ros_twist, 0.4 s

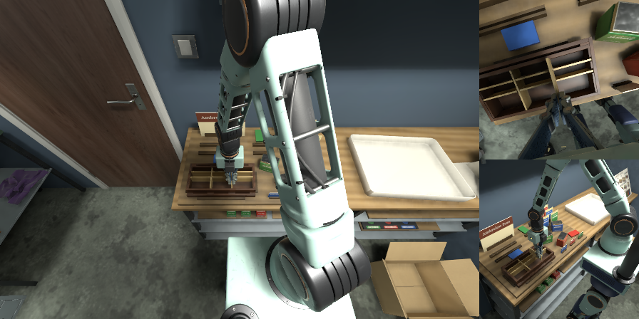R 364 168 901, -6 0 -100, 0 -100 0, 3. Base. Head 0 55. Camera -8 135 1581, 57 0 -82, 0 -100 0

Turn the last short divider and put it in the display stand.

twist: {linear: {x: -0.008, y: 0.000, z: -0.023}, angular: {x: 0.00, y: -0.13, z: 0.00}}
gripper: {position: 0.000}
cmd_vel: {linear: {x: 0.000, y: 0.000}, angular: {z: 0.000}}
head: {pan: 0.00, tilt: 0.00}
